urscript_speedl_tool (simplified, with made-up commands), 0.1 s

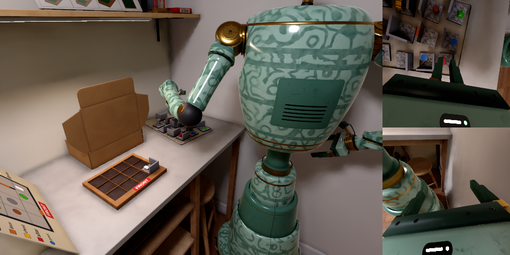R 589 533 857, -55 53 65, 62 -27 74, 110. L -53 491 1051, 27 93 24, 66 0 -75, 17. Base. Camera 1411, 0 45 89, 100 1 0

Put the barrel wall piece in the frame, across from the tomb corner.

right: speedl(in_tool([0.000, 0.000, 0.000, 0.00, 0.00, 0.00]), a=5)
right: rq_move(0)
left: speedl(in_tool([0.191, -0.029, 0.097, 0.00, -0.01, 0.17]), a=5)
left: rq_move(216)
set_base([0.000, 0.000, 0.00])
